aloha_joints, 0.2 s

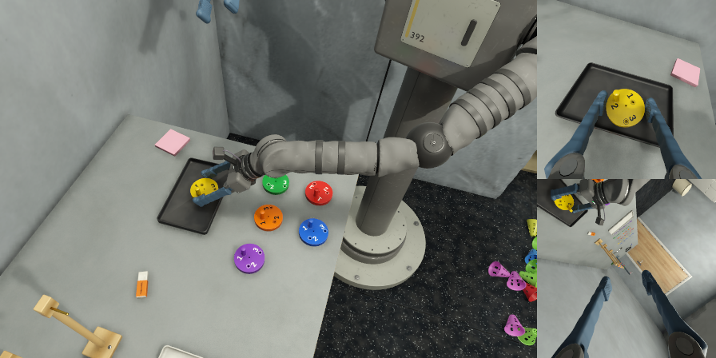R joints 60 104 -36 129 -84 45 -156, 478 -347 464, 80 44 -41, -22 85 48, 60. L joints 60 -16 -77 44 -134 39 -11, 630 -321 36, 39 -66 -64, -86 -51 0, 73. Camera 982 185 873, -46 -37 -80, -62 78 -1
[1.051, -0.277, -1.344, 0.776, -2.343, 0.683, -0.189, 0.59, 1.045, 1.809, -0.622, 2.258, -1.464, 0.785, -2.719, 0.49]

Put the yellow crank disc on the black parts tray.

[1.040, -0.292, -1.341, 0.739, -2.325, 0.660, -0.214, 0.49, 1.045, 1.809, -0.622, 2.258, -1.464, 0.785, -2.719, 0.49]
